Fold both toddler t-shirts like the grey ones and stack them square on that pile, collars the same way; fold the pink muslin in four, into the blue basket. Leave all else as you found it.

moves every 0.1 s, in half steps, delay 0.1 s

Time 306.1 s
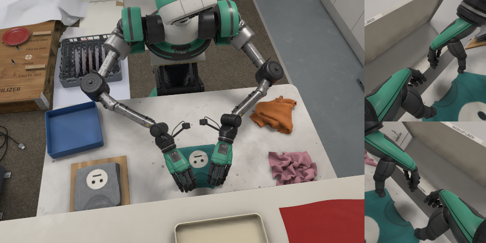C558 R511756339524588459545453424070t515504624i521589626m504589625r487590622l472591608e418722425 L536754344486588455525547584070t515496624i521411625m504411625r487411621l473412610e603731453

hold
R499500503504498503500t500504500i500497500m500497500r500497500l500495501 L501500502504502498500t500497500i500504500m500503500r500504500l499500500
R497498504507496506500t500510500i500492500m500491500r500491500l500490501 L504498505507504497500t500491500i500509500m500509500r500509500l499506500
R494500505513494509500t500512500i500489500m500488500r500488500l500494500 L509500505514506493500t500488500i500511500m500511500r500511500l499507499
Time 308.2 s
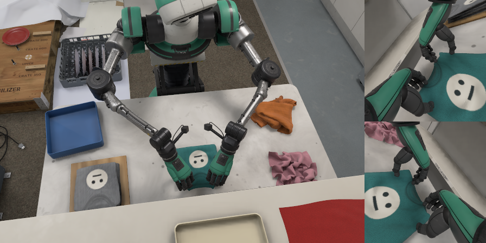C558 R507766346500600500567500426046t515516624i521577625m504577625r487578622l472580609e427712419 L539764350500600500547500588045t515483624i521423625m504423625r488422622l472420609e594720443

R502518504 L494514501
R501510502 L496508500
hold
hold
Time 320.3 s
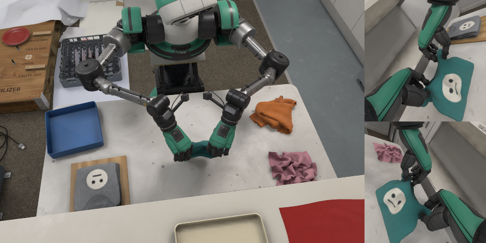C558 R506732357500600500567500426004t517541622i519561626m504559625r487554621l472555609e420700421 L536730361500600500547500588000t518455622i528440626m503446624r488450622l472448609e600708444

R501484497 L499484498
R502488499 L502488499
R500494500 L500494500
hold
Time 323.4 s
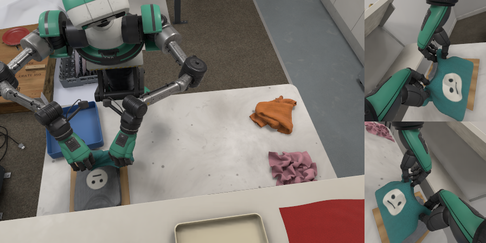C558 R422729345500600500567500425004t517541622i519561626m504559625r487554621l472555609e335698411 L451727349501600500547499588000t518455622i528440626m503446624r488450622l472448609e512706432

B500481500
B499492499
hold
hold
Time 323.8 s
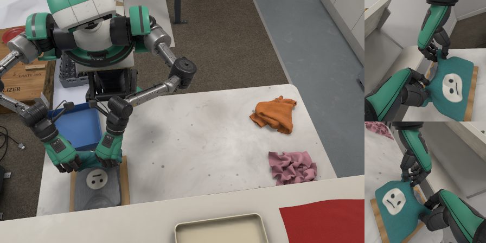C558 R413728345500600500567499426004t517541622i518561626m504559625r487554621l472555609e326697410 L442726349501600500547500588000t518455622i528440626m503446624r488450622l472448609e505706431

hold
hold
hold
hold
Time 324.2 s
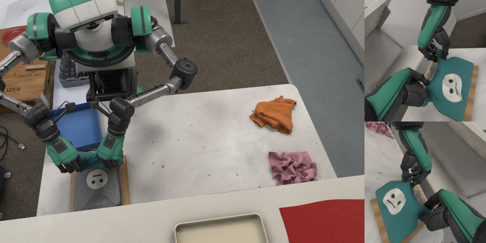C558 R413729345500600500567500426004t517541622i518561626m504559625r487554621l472555609e326697410 L443727348500600500547500588000t518455622i528440626m503446624r488450622l472448609e505706431

hold
hold
hold
hold
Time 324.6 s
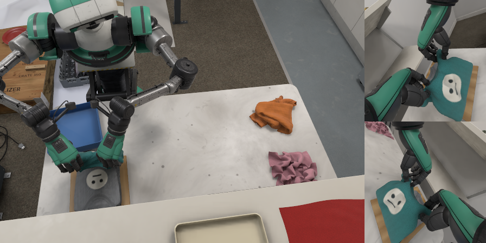C558 R414728345500600500567500426004t517541622i518561626m504559625r487554621l472555609e326697410 L443727348500600500547500588000t518455622i528440626m503446624r488450622l472448609e505706431

R497500504
hold
hold
hold
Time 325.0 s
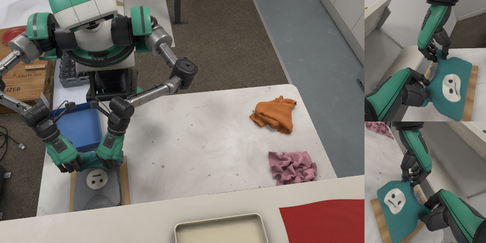C558 R414728345500600500567500426004t517541622i518561626m504559625r487554621l472555609e326697410 L443727348500600500547500588000t518455622i528440626m503446624r488450622l472448609e505706431

hold
hold
hold
hold
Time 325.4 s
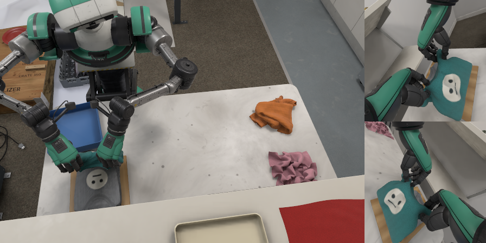C558 R414728345500600500567500426004t517541622i518561626m504559625r487554621l472555609e326697410 L443727348500600500547500588000t518455622i528440626m503446624r488450622l472448609e505706431

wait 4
R494504501 L494502501
R490506498500498500500 L491506500500498500500
R486510493500496500500 L486510498500496500500
R484514490500496500500 L482514495500496500500
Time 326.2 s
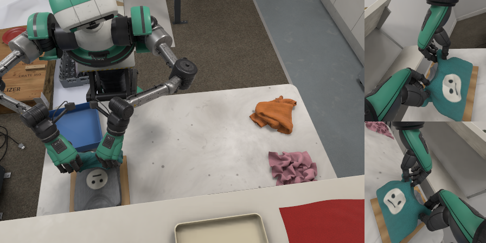C558 R413729344500600500567500426004t517541622i518561626m504559625r487554621l472555609e325698411 L442728348500600500546500589000t518455622i528440626m503446624r488450622l472448609e504706431

R481518487500494500500 L481518493500494500500
R481520487500494500500 L481520493500494500500
R483522488499496498500 L483522492499496498500
R486524489 L486522493
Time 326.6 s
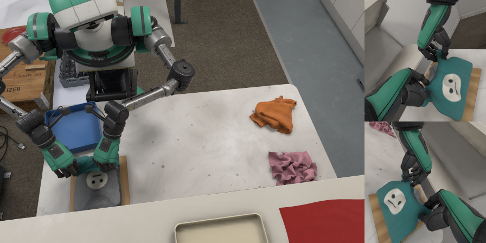C558 R410732341500600500570500429004t517541622i518561626m504559625r487554621l472555609e325700411 L439731346500600500543499590000t518455622i528440626m503446625r488450622l472448609e502707429

R490524489500498500500 L489522492500498500500
R493524490 L496524491
R496524491 L498526490
R496526491 L496526491
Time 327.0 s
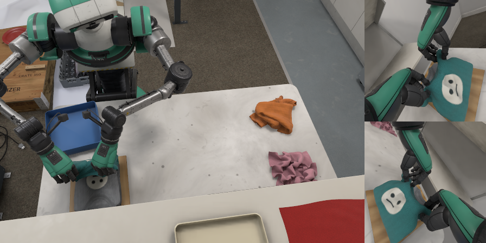C558 R408737338500600500571500430004t517541622i518561626m504559625r487554621l472555609e325702411 L437736344501600501541499591000t518455622i528440626m503446625r488450622l472448609e499709428

R496528491 L496524491
R496528491 L496526491
R498524492 L498526492
R498522492 L499524494
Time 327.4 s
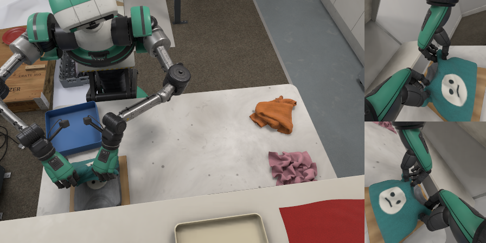C558 R408743336500600500571500430004t517541622i518561626m504559625r487554621l472555609e326705410 L437742341501600501541499591000t518455622i528440626m503446625r488450622l472448609e498711428

R497518495 L498516496
R497512499 L496510497
L497506499
hold
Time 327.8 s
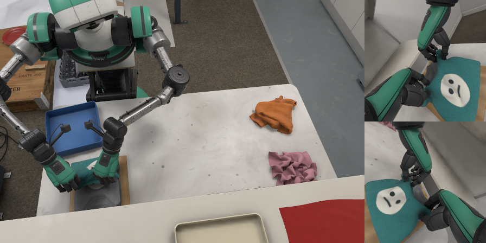C558 R408747334500600500571500430004t517541622i518561626m504559625r487554621l472555609e327706410 L437745340500600501541499591000t518455622i528440626m503446625r488450622l472448609e497713428

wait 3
R496502502
L495502504
R495502503
hold
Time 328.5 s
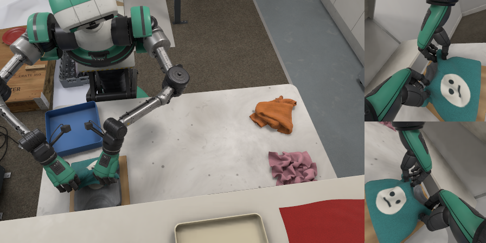C558 R408747334500600500571500430004t517541622i518561626m504559625r487554621l472555609e327707410 L437746340500600500541499591000t518455622i528440626m503446625r488450622l472448609e497713428

hold
hold
R500502500 L500502500498502501500
R500504496500502500500 L503502496
R500508491 L503506492
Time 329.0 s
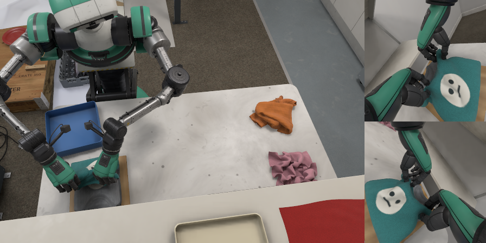C558 R408747334500600500571500430004t517541622i518561626m504559625r487554621l472555609e327707410 L437746340500600500542500591000t518455622i528440626m503446625r488450622l472448609e497713428

R499512489 L499510489
R498514487 L498514486500502500500
R498516486498502501500e528498489 L499516483
R499518485 L501516484
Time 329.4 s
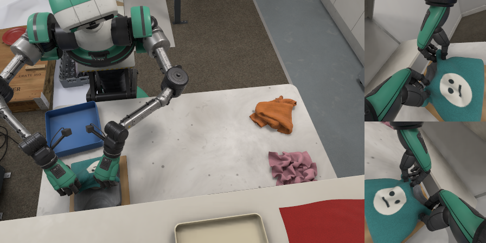C558 R408749331500600500571500429004t517541622i518561626m504559625r487554621l472555609e329707409 L437748337500600500542500591000t518455622i528440626m503446625r488450622l472448609e496714427

R499516485 L499516485499502498500
R498516487499502498500 L499516485
R498518487 L499518485
R499518485 L499518485
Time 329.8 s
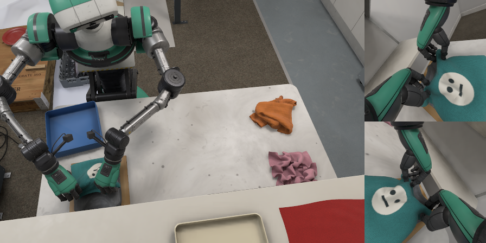C558 R409753328500600500570500429004t517541622i518561626m504559625r487554621l472555609e332708408 L438751333500600500543500590000t518455622i528440626m503446625r488450622l472448609e492715426

R499518485 L500518487
R498516487 L500516487500502500500
R498514492500502500500 L499514489
R497512495 L499512494
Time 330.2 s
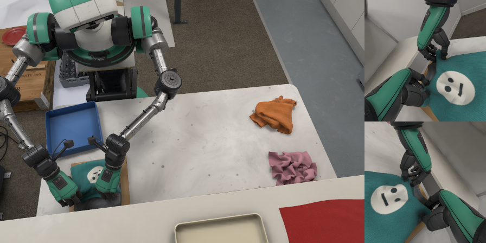C558 R409756324500600500570500428004t517541622i518561626m504559625r487554621l472555609e336710407 L438755329500600500544500590000t518455622i528440626m503446625r488450622l472448609e488716424

R498510496 L498512496
hold
R497504499
L500506500
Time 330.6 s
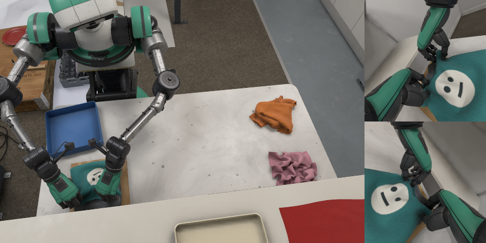C558 R409758323500600500569500428004t517541622i518561626m504559625r487554621l472555609e337710407 L438756328500600500544500590000t518455622i528440626m503446625r488450622l472448609e487716424

hold
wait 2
R498502501t502524489 L497502499
R499500498t501519492i502483494m501493497r500501500l500501500 L496500497t501481491i492519493m501506497r500499500l500499500
R501500497t500502499i502495498m500501499r500508500l500506500 L496500497t499498498i494509496m501498499r499492500l499492500
